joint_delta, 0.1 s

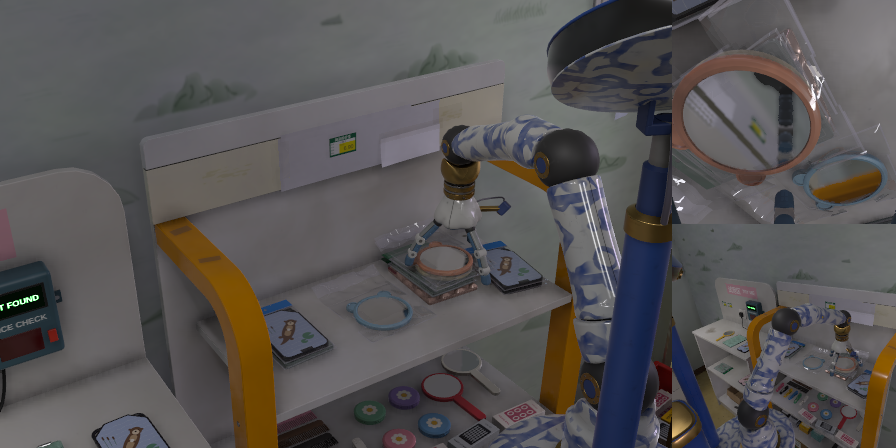R joints 10 27 0 86 -1 66 -130, 551 -88 67, 1 -1 -100, -50 86 -1, 142, tips 0 -92 141, 79 46 141, -80 46 141. Torso joints 537. Base. Camera -607 900 950, 75 -46 -47, -53 -85 -2

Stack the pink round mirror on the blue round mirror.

R497504501505494493496500t500512506i489494506m510494506 B500500500
